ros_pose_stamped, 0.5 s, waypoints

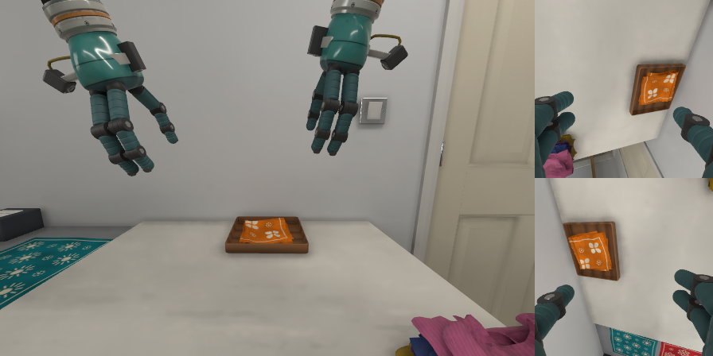R 525 -83 1104, 33 17 -93, -94 2 -33, 101, tips 0 -60 146, 12 58 146, -12 58 147. L 511 178 1078, 34 -25 -91, 94 4 34, 100, tips 0 59 146, 12 -58 147, -12 -58 147. Base. Head 0 10. Camera 200 0 1082, 98 0 -17, 0 -100 0
right_pose: {position: {x: 0.5250, y: -0.0833, z: 1.1040}, orientation: {x: -0.696, y: 0.693, z: -0.060, w: 0.180}}
right_gripper: {position: 0.1007}
right_thumb: {thumb_x: 0.0000, thumb_y: -0.0596, thumb_z: 0.1458}
right_index: {index_x: 0.0115, index_y: 0.0581, index_z: 0.1464}
right_middle: {middle_x: -0.0115, middle_y: 0.0584, middle_z: 0.1472}
left_pose: {position: {x: 0.5107, y: 0.1785, z: 1.0784}, orientation: {x: 0.691, y: 0.690, z: 0.030, w: 0.213}}
left_gripper: {position: 0.1001}
left_thumb: {thumb_x: 0.0000, thumb_y: 0.0592, thumb_z: 0.1455}
left_index: {index_x: 0.0115, index_y: -0.0579, index_z: 0.1467}
left_middle: {middle_x: -0.0115, middle_y: -0.0582, middle_z: 0.1471}
base: {forward: 0.0000, left: 0.0000, turn_left: 0.000}
head: {pan: 0.001, tilt: 0.175}

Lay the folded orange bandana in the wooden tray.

right_pose: {position: {x: 0.5252, y: -0.0832, z: 1.1078}, orientation: {x: -0.696, y: 0.692, z: -0.062, w: 0.183}}
right_gripper: {position: 0.1013}
right_thumb: {thumb_x: 0.0000, thumb_y: -0.0600, thumb_z: 0.1457}
right_index: {index_x: 0.0115, index_y: 0.0582, index_z: 0.1463}
right_middle: {middle_x: -0.0115, middle_y: 0.0587, middle_z: 0.1471}
left_pose: {position: {x: 0.5115, y: 0.1785, z: 1.0824}, orientation: {x: 0.691, y: 0.689, z: 0.032, w: 0.215}}
left_gripper: {position: 0.1009}
left_thumb: {thumb_x: 0.0000, thumb_y: 0.0600, thumb_z: 0.1455}
left_index: {index_x: 0.0115, index_y: -0.0589, index_z: 0.1467}
left_middle: {middle_x: -0.0115, middle_y: -0.0586, middle_z: 0.1470}
base: {forward: 0.0001, left: 0.0002, turn_left: 0.000}
head: {pan: -0.047, tilt: 0.206}
